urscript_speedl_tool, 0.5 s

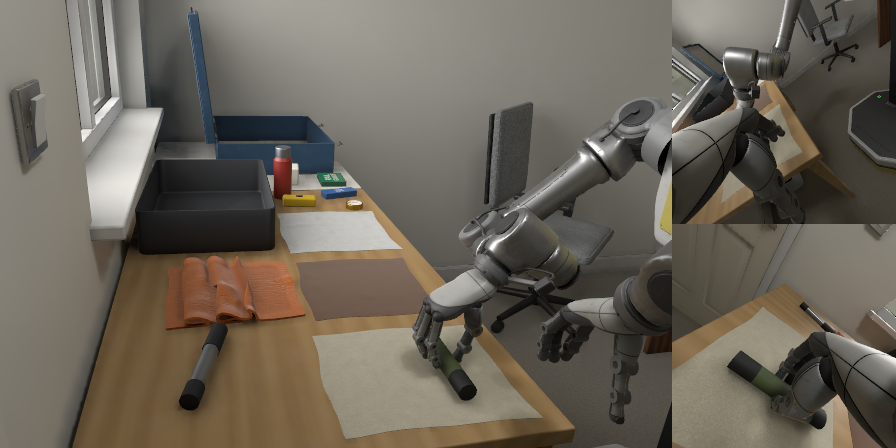R 207 523 767, -3 100 -1, -97 -3 -24, 24, tips 15 29 134, 25 68 135, 6 69 135, -11 67 131. L 349 428 587, 0 100 0, 23 0 -97, 104, tips 9 10 133, 25 -112 135, 6 -113 135, -11 -113 131. Base. Camera 551, 2 36 93, 100 -5 0

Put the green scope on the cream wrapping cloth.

speedl(in_tool([0.000, 0.000, 0.009, 0.00, 0.00, 0.00]), a=5) # right
rq_move(233) # right
set_thumb([0.000, 0.000, 0.000]) # right
set_index([0.000, 0.000, 0.000]) # right
set_middle([0.000, 0.000, 0.000]) # right
set_ring([0.000, 0.000, 0.000]) # right
speedl(in_tool([0.001, 0.000, 0.000, 0.00, 0.00, 0.00]), a=5) # left
rq_move(0) # left
set_thumb([0.000, 0.000, 0.000]) # left
set_index([0.000, 0.000, 0.000]) # left
set_middle([0.000, 0.000, 0.000]) # left
set_ring([0.000, 0.000, 0.000]) # left
set_base([0.000, 0.000, 0.000])
